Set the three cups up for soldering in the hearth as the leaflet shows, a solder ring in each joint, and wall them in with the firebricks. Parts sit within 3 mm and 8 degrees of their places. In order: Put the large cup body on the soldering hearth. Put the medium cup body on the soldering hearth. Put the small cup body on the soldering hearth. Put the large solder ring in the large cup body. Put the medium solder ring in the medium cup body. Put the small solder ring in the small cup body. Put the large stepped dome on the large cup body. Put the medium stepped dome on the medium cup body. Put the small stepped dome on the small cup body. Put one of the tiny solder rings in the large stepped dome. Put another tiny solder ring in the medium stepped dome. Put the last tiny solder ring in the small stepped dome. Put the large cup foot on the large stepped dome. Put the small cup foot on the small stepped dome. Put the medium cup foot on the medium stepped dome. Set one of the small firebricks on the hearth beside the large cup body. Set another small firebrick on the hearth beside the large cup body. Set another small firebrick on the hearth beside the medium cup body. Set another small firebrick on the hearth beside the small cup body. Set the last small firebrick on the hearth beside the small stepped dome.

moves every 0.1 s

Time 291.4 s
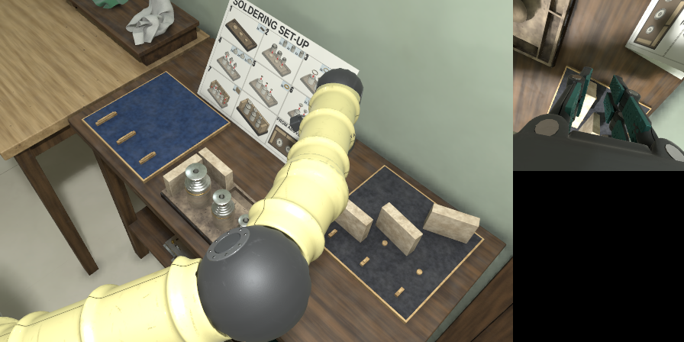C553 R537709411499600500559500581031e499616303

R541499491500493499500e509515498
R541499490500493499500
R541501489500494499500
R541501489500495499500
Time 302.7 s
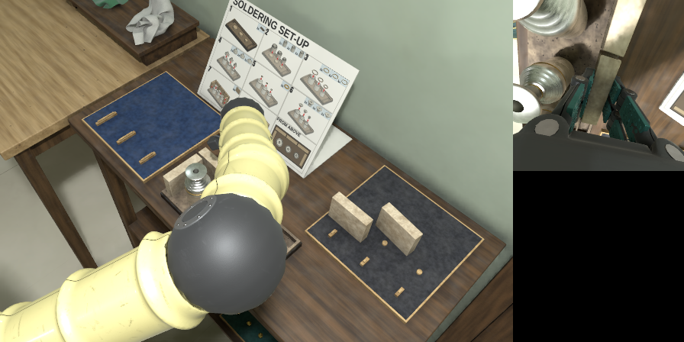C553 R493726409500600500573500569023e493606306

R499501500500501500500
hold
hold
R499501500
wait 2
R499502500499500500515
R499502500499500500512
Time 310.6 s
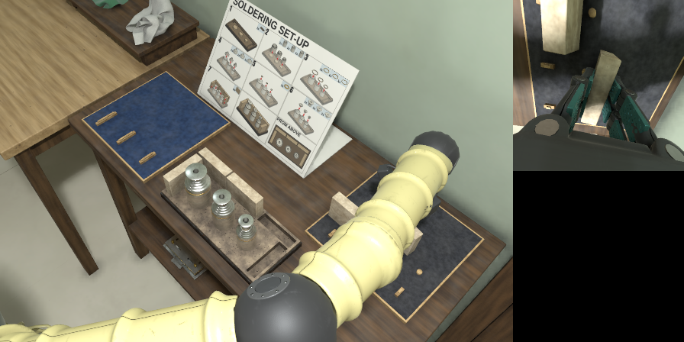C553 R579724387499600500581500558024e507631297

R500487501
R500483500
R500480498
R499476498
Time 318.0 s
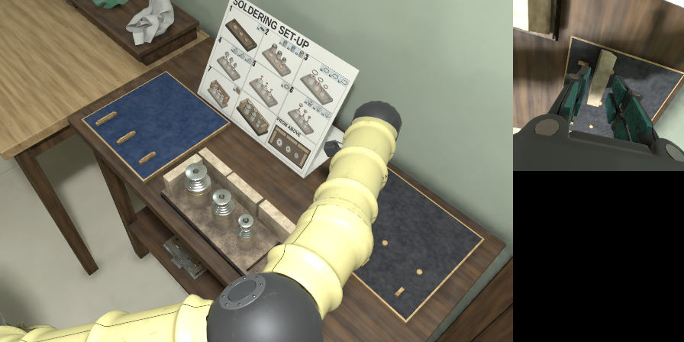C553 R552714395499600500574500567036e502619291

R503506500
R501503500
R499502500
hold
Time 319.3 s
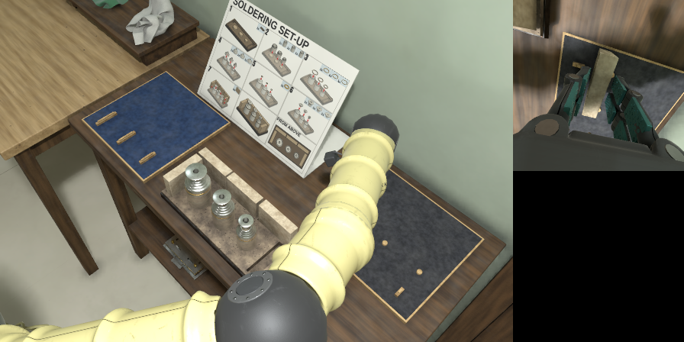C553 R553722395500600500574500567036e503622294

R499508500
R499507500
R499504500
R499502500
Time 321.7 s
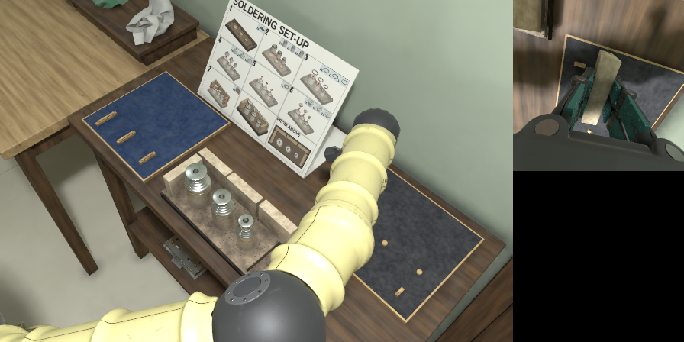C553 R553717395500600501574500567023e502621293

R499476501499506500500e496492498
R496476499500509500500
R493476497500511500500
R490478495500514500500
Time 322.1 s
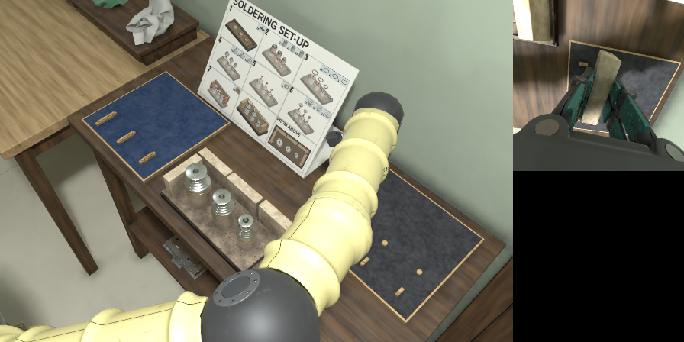C553 R551707395500600500582500557023e500616291

R487481494500516500500
R485486493500516500500
R486490492499516500500
R485493492499516500500
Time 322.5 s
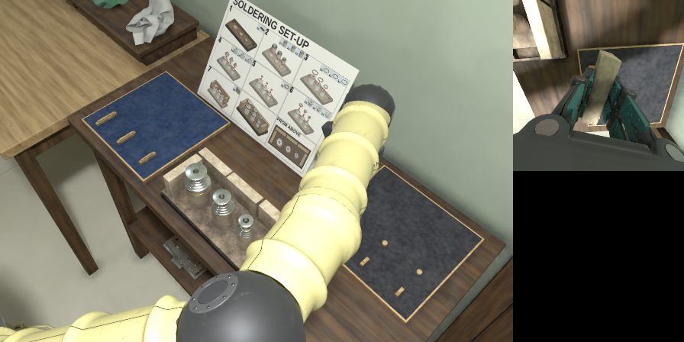C553 R546701392500600500594500535023e496609287

R485496492500516500500e494493490
R485498491500516500500
R486498491500515501500
R487498493500515501500
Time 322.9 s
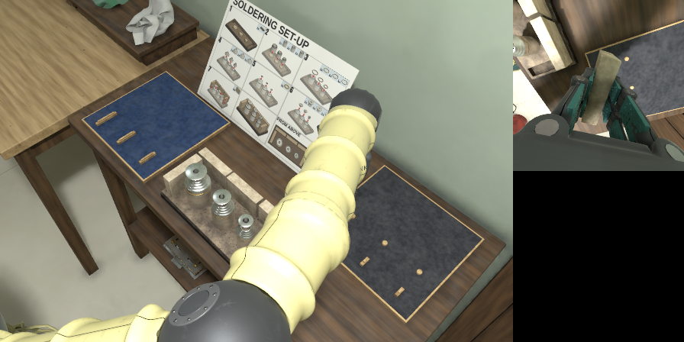C553 R539700388500600500599500511023e493605283

R486499493500516500500
R486499493500516500500
R485499494499516500500
R486499494499516500500e492490497
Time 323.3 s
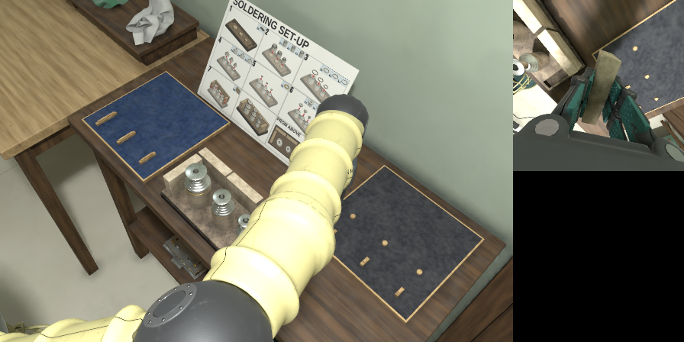C553 R533700385500600500599500486023e488600281

R486498495500516500500
R486499493500516500500
R486500493500516500500
R486499493500516500500
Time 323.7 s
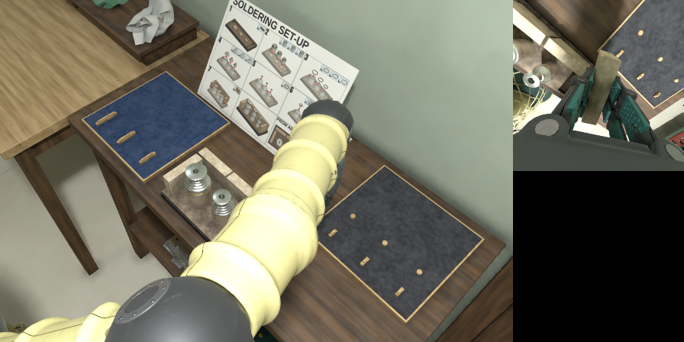C553 R528700382500600500593500464023e484595279

R484498491500516501500e490490495
R483498490500516501500
R481499490500515500500
R478499489499514500500
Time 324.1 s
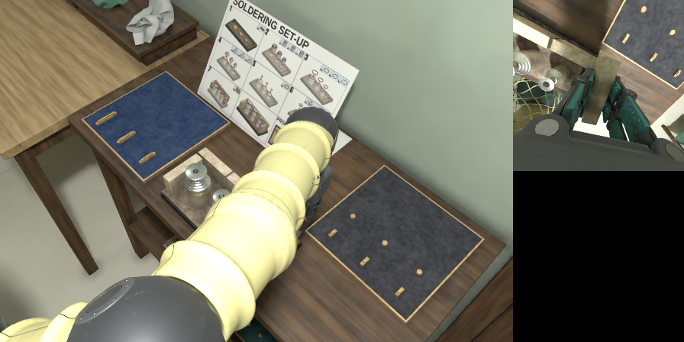C553 R520700377500600501580500440023e479590277

R477498487499513500500e485488492
R477498488500510500500
R478501488500507500500
R480507491500504501500
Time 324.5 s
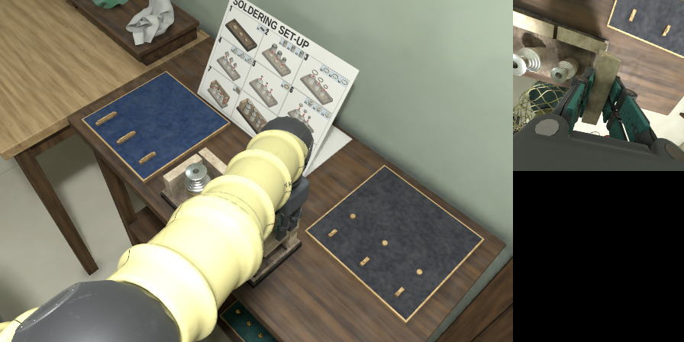C553 R510700372500600500569500428023e472584273

R484514494
R491520498e505502506
R497523502
R499523504e509506513
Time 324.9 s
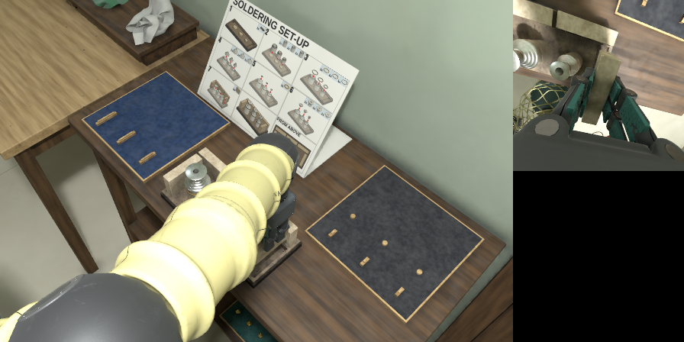C553 R506707371499600500569501427023e473585276

R500520504
R500517503500500499500e507505511
R499515503
R499511502
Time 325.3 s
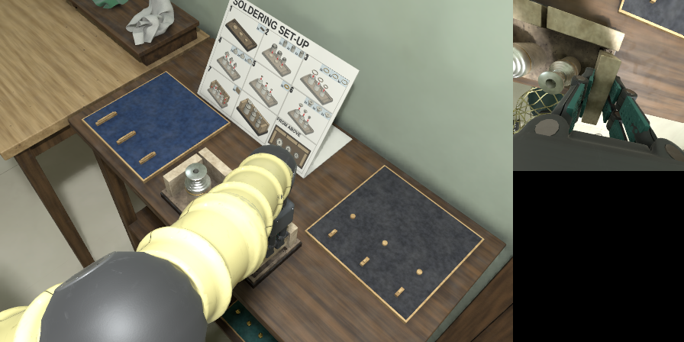C553 R506717372500600500569500427023e476587281

R499508500
R499505499
R499503500
R499501500
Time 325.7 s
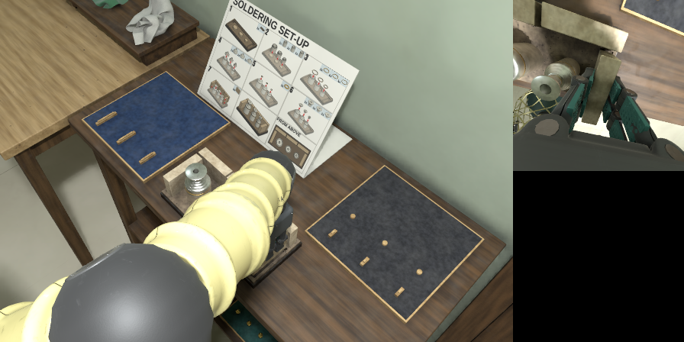C553 R506720372500600500569500427023e477588282

hold
hold
R500500500
R501502501
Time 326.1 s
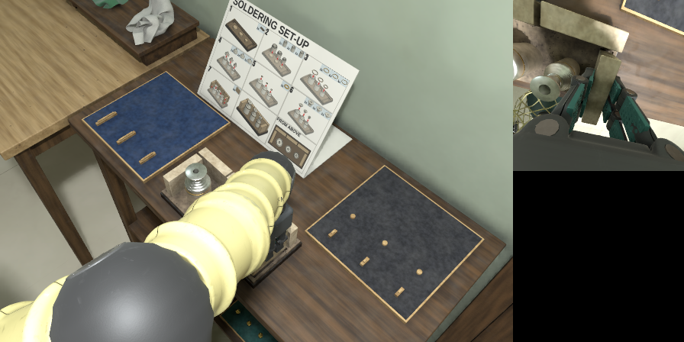C553 R506721372500600500569500427023e477588282

R501502501
R501501500
hold
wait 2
R499500500
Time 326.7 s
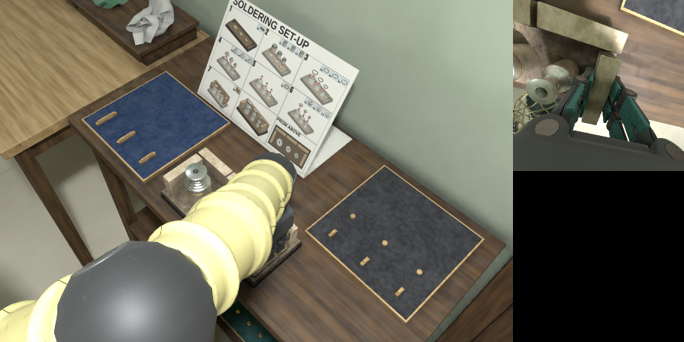C553 R506721372500600500569500427023e478588283

R498500500
R499501500
R499502500
R500504500
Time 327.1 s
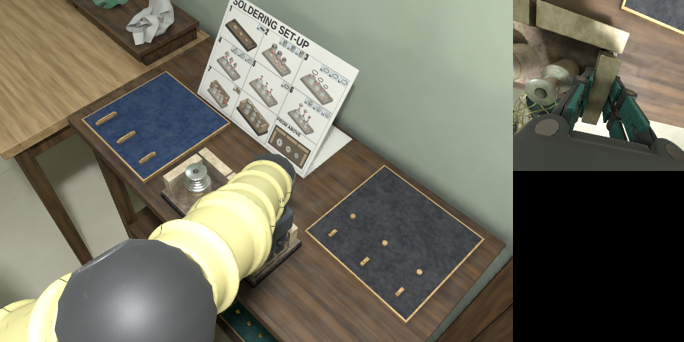C553 R506722372500600500569500427023e478588283

R500505500500501500500e504504500
R500505500
R500504500
R500503500
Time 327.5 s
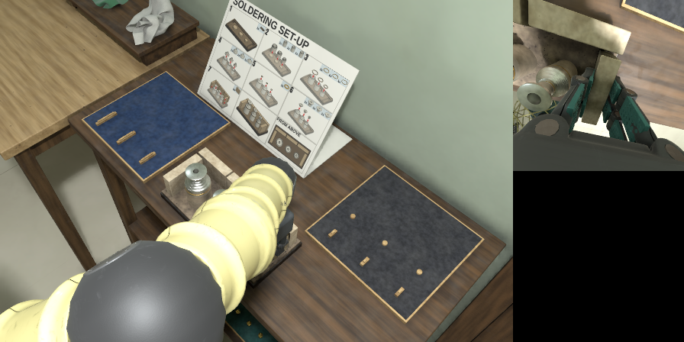C553 R506725372500600500568500427023e479589284

R500503500
R499502500
R499501500
hold
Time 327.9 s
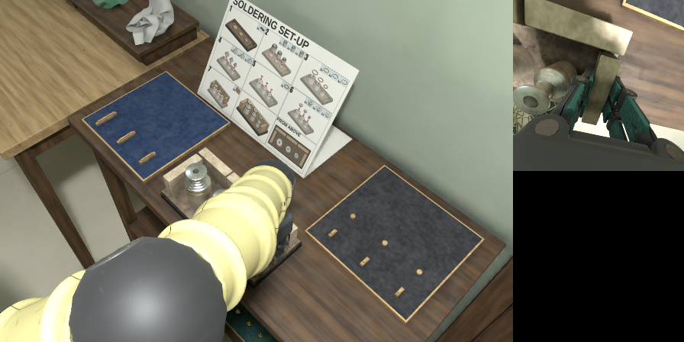C553 R506726372500600500568500427023e479590285

hold
R500501500500500500515
R500501500500500500508
hold
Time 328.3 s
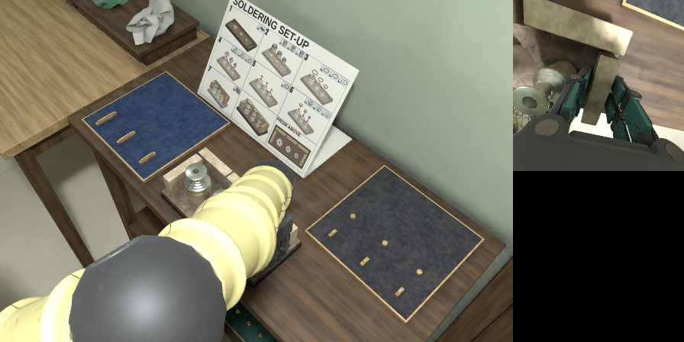C553 R506726372500600500568500427032e479590285

hold
hold
hold
R500496500
R500493500
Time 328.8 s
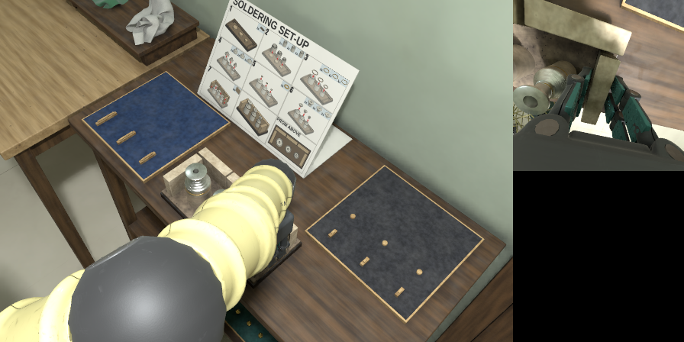C553 R506725372500600500568500427032e479589285

R499488500
R499485500
R500483500
R500482500
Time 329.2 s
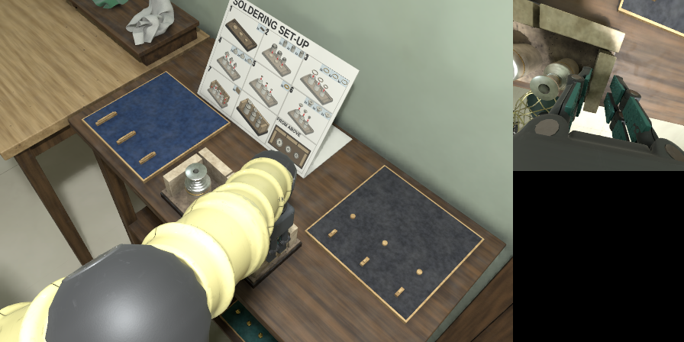C553 R506719372500600500568500427032e477587282

R500478501e495498489
R500475501
R500469501
R498464501500500501519
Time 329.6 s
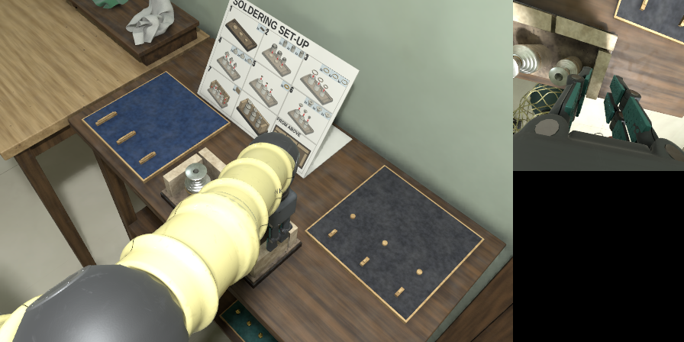C553 R507706372500600500568500427032e473585277

R494461502e487491487
R489462503499500500539
R482467506e484489494
R474471510500500500524e491495492
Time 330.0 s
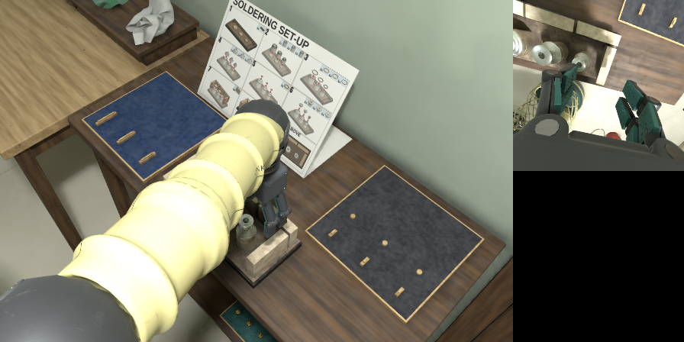C553 R500690374500600500568500427074e466580272

R468479510e502504488
R465486510500500500530e508508490
R466490510e505506496
R468491510e501501500
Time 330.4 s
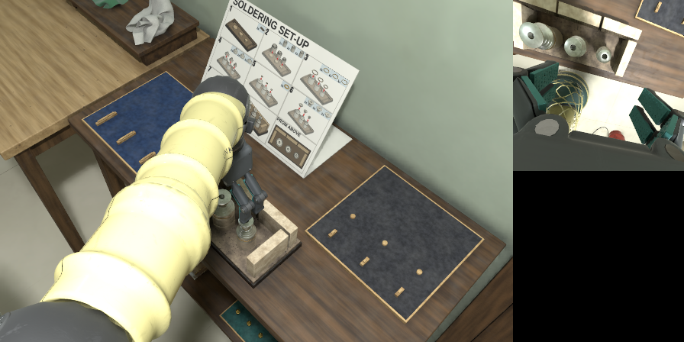C553 R487684378501600500568500427112e467581268

R472493509
R479495507e498498504
R486497504
R492498503
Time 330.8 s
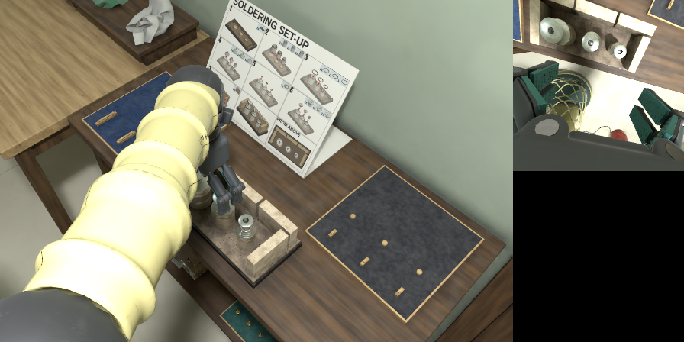C553 R477682381501600500568500427112e465580269

R496498502
hold
R500500500
hold
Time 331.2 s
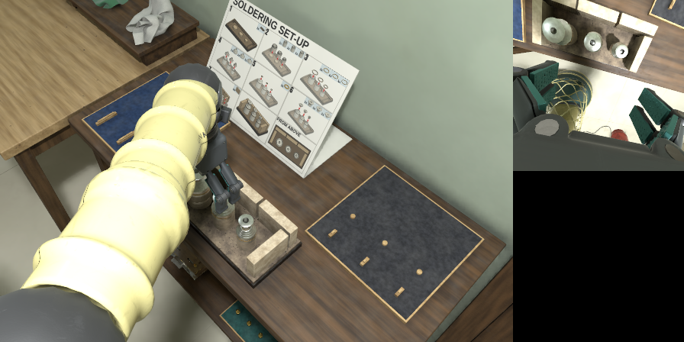C553 R477682381500600500568500427112e465580270

hold
hold
hold
hold
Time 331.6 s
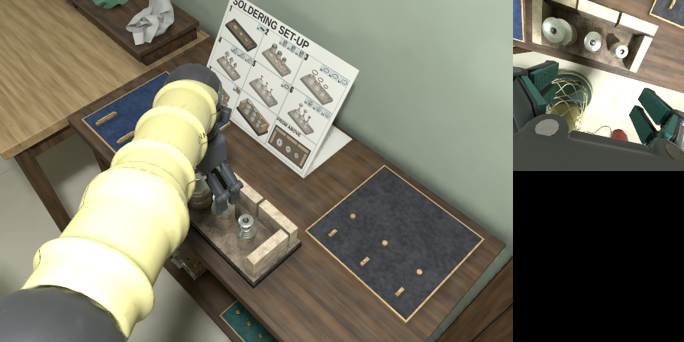C553 R477682381500600500568500427112e465580270

hold
hold
hold
hold
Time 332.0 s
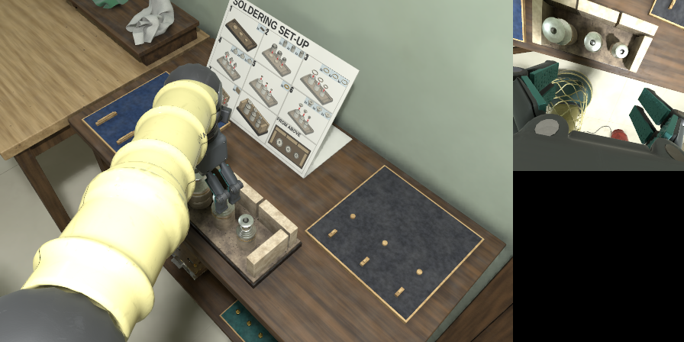C553 R477682381500600500568500427112e465580270

done
